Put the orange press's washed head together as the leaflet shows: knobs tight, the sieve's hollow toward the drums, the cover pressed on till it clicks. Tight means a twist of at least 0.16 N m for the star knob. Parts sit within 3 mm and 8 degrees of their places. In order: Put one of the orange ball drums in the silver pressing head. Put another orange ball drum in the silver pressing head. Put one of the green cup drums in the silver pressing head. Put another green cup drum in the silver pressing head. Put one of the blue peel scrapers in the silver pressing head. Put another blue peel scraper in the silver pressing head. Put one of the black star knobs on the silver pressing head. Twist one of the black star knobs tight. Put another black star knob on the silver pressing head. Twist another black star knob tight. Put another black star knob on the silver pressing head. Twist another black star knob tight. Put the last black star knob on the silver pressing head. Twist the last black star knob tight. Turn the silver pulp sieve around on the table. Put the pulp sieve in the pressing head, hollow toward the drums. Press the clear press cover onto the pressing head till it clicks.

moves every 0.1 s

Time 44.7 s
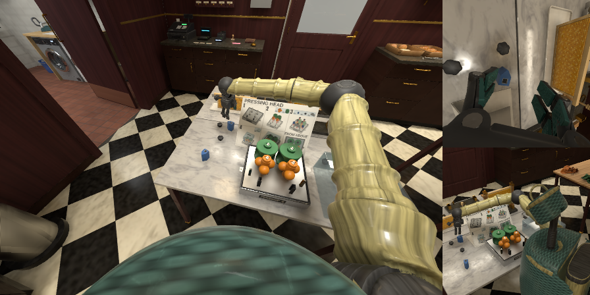C546 R514638461512591539555461574077e597561364

R501531500
R500519500
R499507499
hold
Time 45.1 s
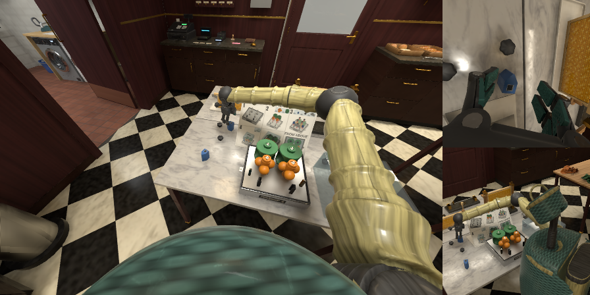C546 R514647461512591539555461574077e596565364

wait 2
R500500500
hold
R501499499
hold
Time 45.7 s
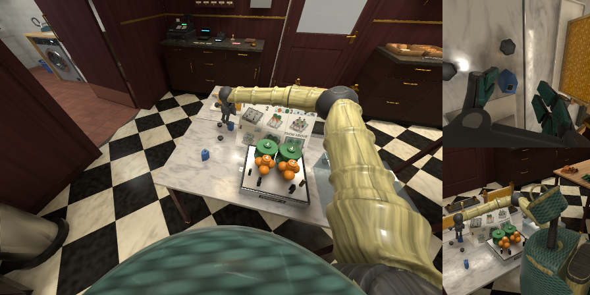C546 R514647461512591539555461574077e596565364

hold
hold
R499500500e498494500
Re493483501
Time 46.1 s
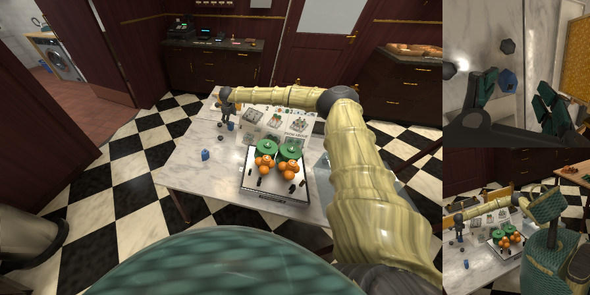C546 R514647461512591539555461574077e596563364

Re489473501
Re487468500
Re484467500
Re484469499
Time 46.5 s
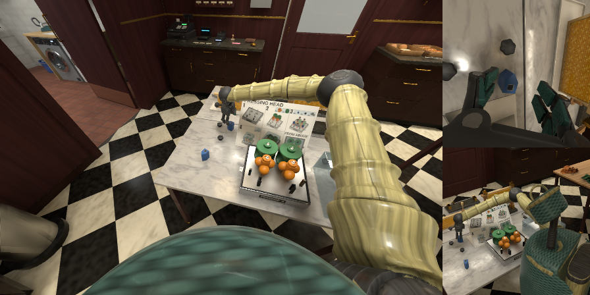C546 R514647461512591539555461574077e590550364

Re483472499
Re481471498
R500499500e479472498
Re478473497
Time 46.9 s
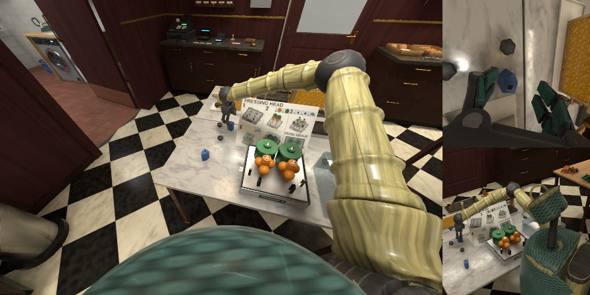C546 R514647461511591539555461574077e582538363

Re481480498
R501499500
hold
hold
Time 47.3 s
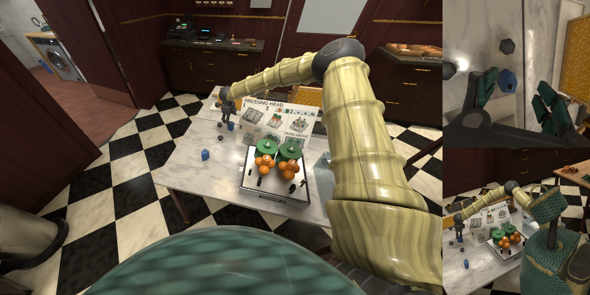C546 R514647461511591539555461574077e578533363

hold
hold
R500502500492501498477
R502504501484502497500
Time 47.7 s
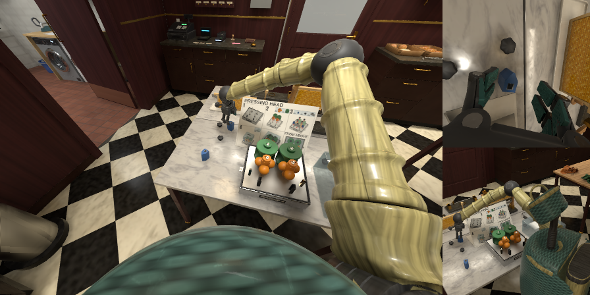C546 R514647461513593535555464576074e577534364

R501507502481502498500
R501507501481502498500
R502507500480502497500
R502509500481502497500
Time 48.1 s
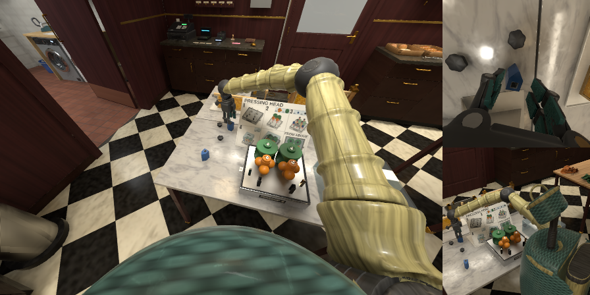C546 R515650461517598505556486581054e569547368

R501513500484501497500
R503515500487501498500
R502514499493501499500
R501512498
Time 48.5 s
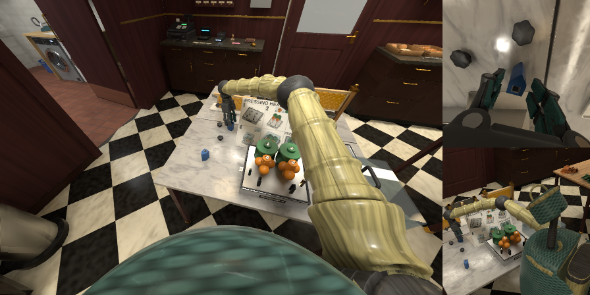C546 R516656461519597486558501582054e561559371

R501506498
hold
hold
R499500500
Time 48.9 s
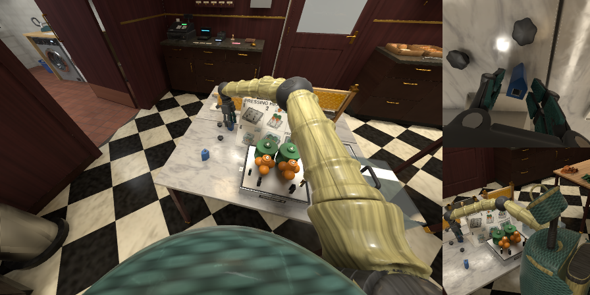C546 R517658461519597486558500582054e561560371

hold
Re504507501
Re510514501
Re512518501
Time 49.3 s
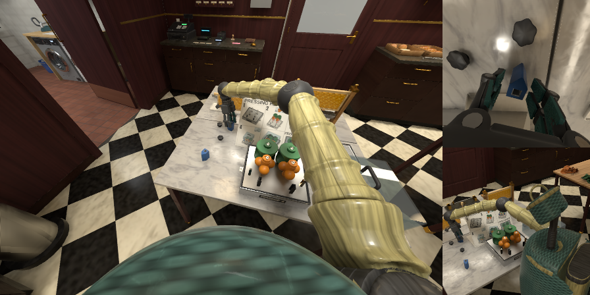C546 R517657461519597486558500582054e563563371

Re510518501
Re510518500
Re509519500
Re507520500
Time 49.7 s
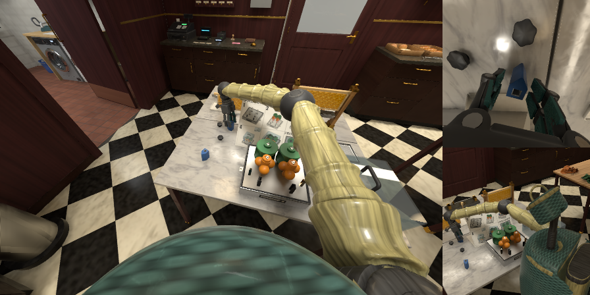C546 R517657461519597486558500582054e567570371

Re506521499
Re507525499
hold
hold
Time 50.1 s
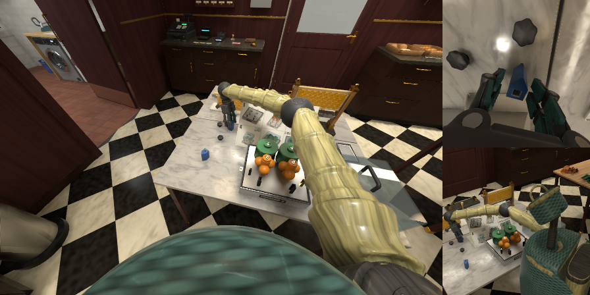C546 R516657461519597486558500582054e569578370

hold
hold
hold
R501500500500500500460
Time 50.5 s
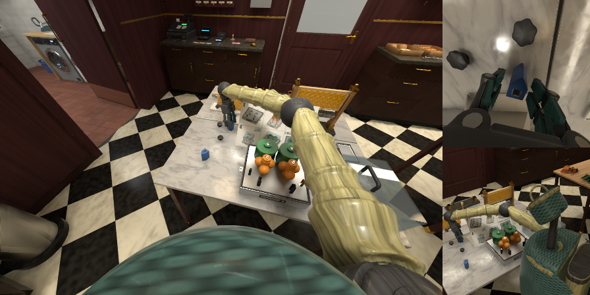C546 R517657461520597486558500582054e570578371

R500500500500500500460
R499499500500500500460
R499499499500500500469
hold
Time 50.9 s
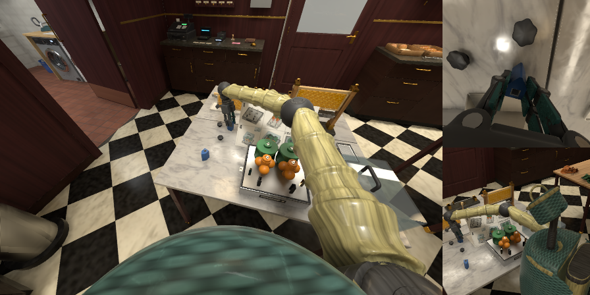C546 R517657461520597486558500582032e570578371

R501490500
R500475500
R500459500e505483500
R500448500
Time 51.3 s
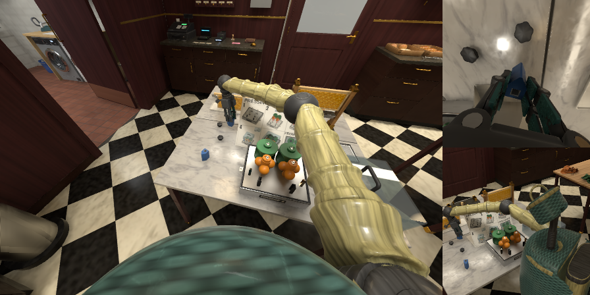C546 R517645461519597487558500582032e572573370

R500443500
R499442499
R499442499
R500442500
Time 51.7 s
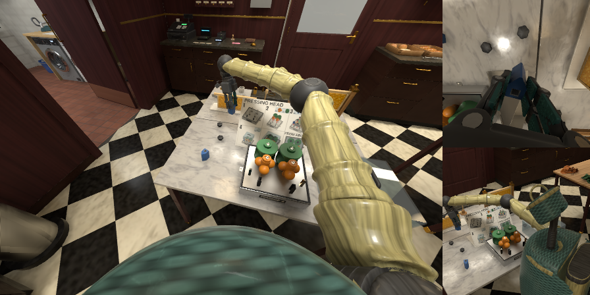C546 R517619461519597487558500582032e573560370

R500442500
R500442500
R502444495e498467494
R507445488499499499500e505456489
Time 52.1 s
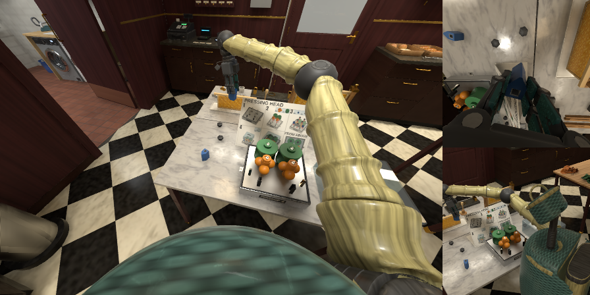C546 R518594459520597486557500582032e571547367

R516456476500498500500e525453484
R523472463500497500500e545458478
R529489454499496500500e557473476
R531502452499496501500e561487476
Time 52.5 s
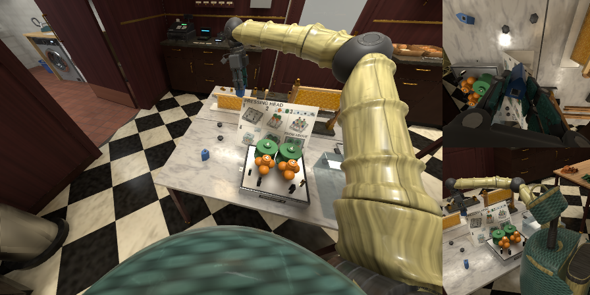C546 R528584443521597489553499585032e589529359

R531509452498497501500
R530510451498497500500
R530509451499496500500
R530509451499496500500
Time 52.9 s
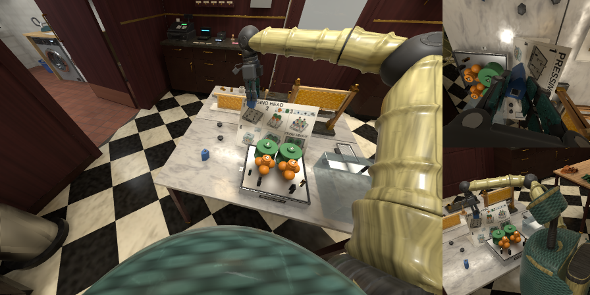C546 R541588421521597490548499588032e613527347

R530509451499497500500
R529510451499496500500e546509471
R529510451499496500500
R530510451498496500500
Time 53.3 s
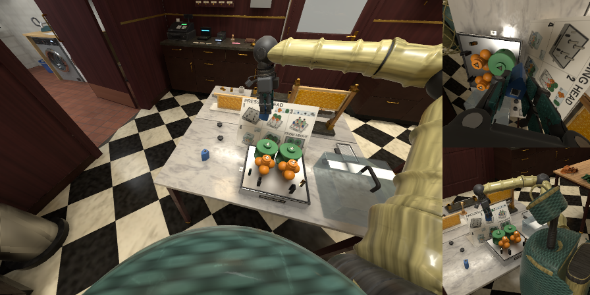C546 R554592400522597491542499591032e634530334

R530510451498496500500
R530509451499497500500
R530509450499497500500e540518462
R530509451499496500500
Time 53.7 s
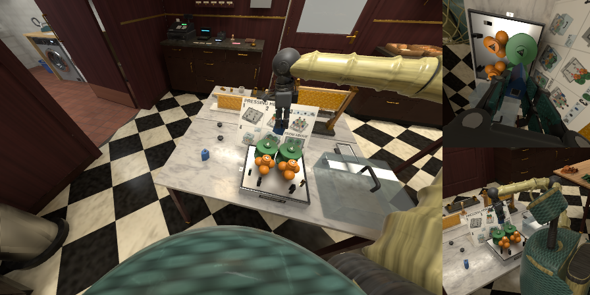C546 R567596378522597492537499593032e651536318

R530510451499496500500
R530510451499496500500
R530510451499496499500
R529511451499496499500
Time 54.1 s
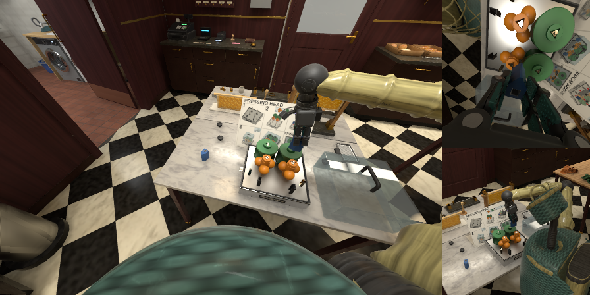C546 R580601357523597493531500595032e666545299

R527517455499497500500
R524525459499497500500
R519533469
R512539479499499499500
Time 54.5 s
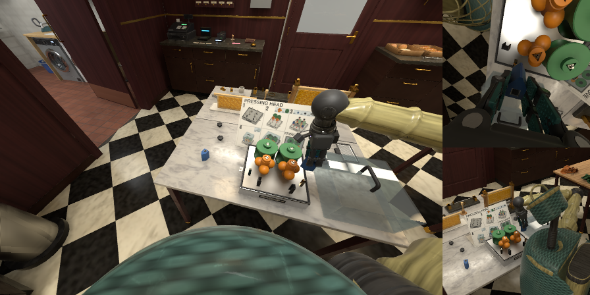C546 R590613341523597493527500596032e676559280

R506537487499499499500
R502530494500499500500
R500518498
R500507499
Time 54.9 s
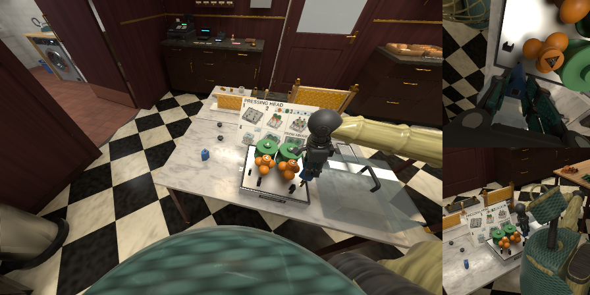C546 R591625338523597493526500597032e678564277

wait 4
R499499500
hold
R499499500
hold
hold
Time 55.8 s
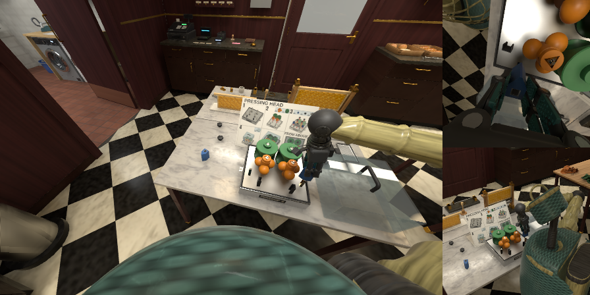C546 R591624338523597493526500597032e678564277

R501504501
R502509502
R501511501
R500511500
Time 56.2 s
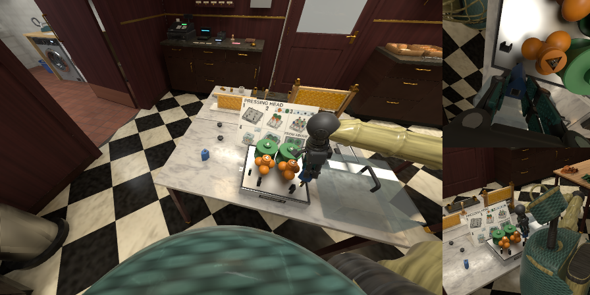C546 R592628339523597493526500596032e678565277

R499511499
R499512499
R499516500
R500520500
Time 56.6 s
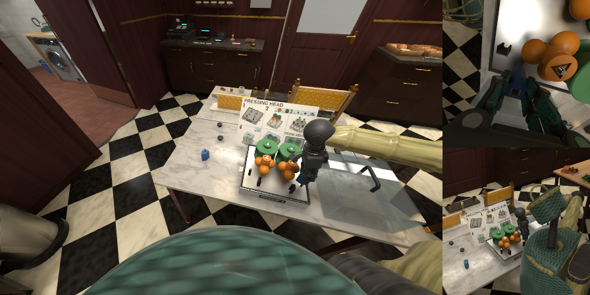C546 R592635339523597493526501596032e678565277

R500520500
R499517500
R499514500e501506501
R499510500
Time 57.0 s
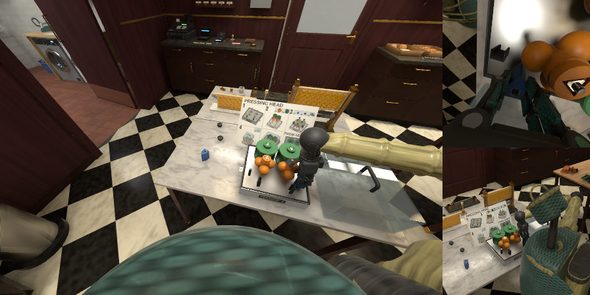C546 R592643339523597493526501596032e678568279

R500505500
hold
hold
R499502500500500500514
hold
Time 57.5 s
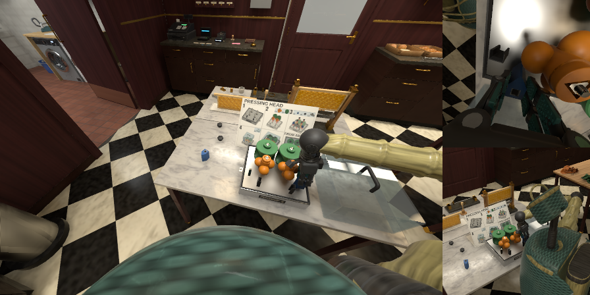C546 R592644339523597494526500596032e678568278

hold
hold
hold
R500499500
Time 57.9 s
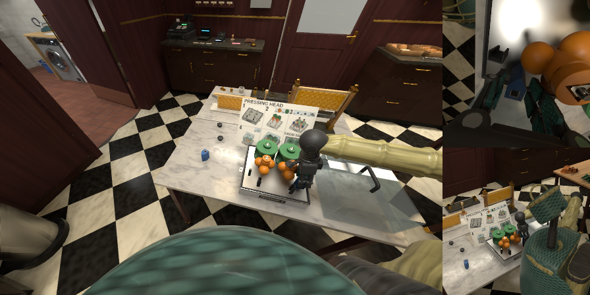C546 R592644339523597493526500597046e678568278

R499490500
R497477500
R495463501502504501500
R492453503504510502500
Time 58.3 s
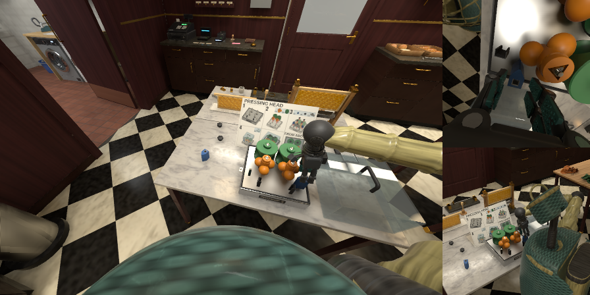C546 R590632339521598495531498595046e678567277

R483452507506515502531
R471458514508521503500
R459471519509524504500
R452483522509525505500
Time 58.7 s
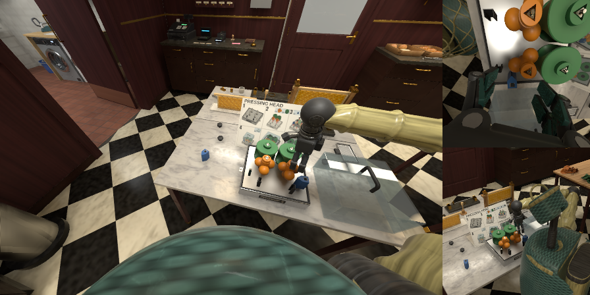C546 R576616346516599501559489580077e674558286

R449494523508525506500
R448502523508524507500
R447506524508524507500
R447507524507523507500
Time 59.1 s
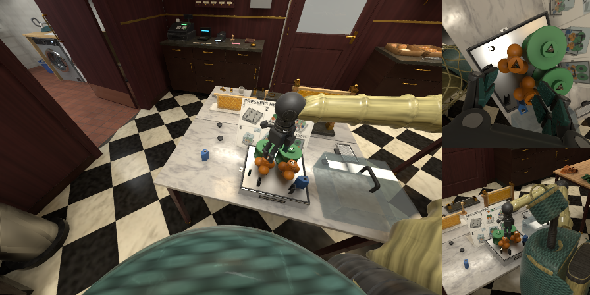C546 R554617356509599508585488551077e662546307

R447507524507523508500e468488542
R448507523507523509500e467493539
R448507523506522509500e467493538
R448507523506522510500e464494537
